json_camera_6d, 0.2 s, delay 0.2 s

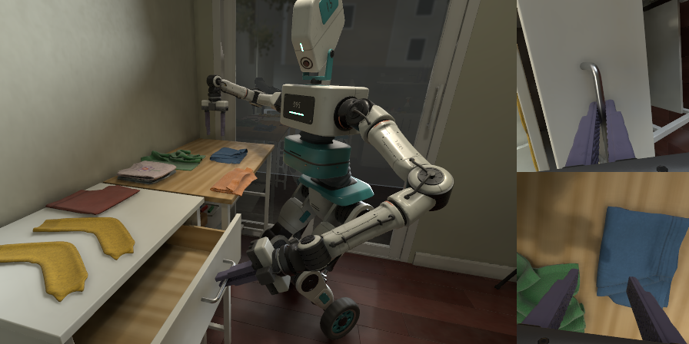R -227 -207 1351, -4 94 34, 97 12 -22, 68. L -93 282 668, -85 39 37, 48 86 18, 10. Base. Camera 1163, 3 -94 -34
{"right": {"position": [-0.227, -0.207, 1.351], "rotation": [0.242, -0.319, 0.916, 0.970, 0.117, -0.215], "gripper": 0.068}, "left": {"position": [-0.093, 0.282, 0.668], "rotation": [0.244, -0.328, 0.913, 0.475, 0.861, 0.182], "gripper": 0.010}, "base": [0.000, 0.000, 0.000]}

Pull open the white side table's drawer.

{"right": {"position": [-0.227, -0.207, 1.351], "rotation": [0.242, -0.319, 0.916, 0.970, 0.118, -0.215], "gripper": 0.068}, "left": {"position": [-0.077, 0.285, 0.661], "rotation": [0.248, -0.317, 0.915, 0.481, 0.861, 0.168], "gripper": 0.000}, "base": [0.000, 0.000, -0.001]}
